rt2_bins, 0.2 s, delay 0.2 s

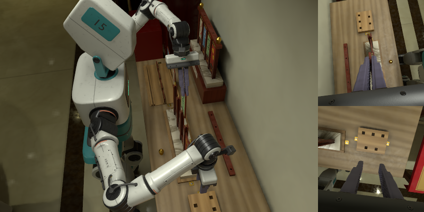R 402 -450 1096, 0 0 -100, 6 -100 0, 40. L 391 -93 1210, 2 -43 -90, -100 -6 0, 5. Base. Camera 261 -856 2029, 1 65 -76, 99 -9 -6

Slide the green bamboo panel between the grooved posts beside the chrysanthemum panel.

0 128 128 128 128 128 128 176 128 128 128 128 128 128 255 128 128 128
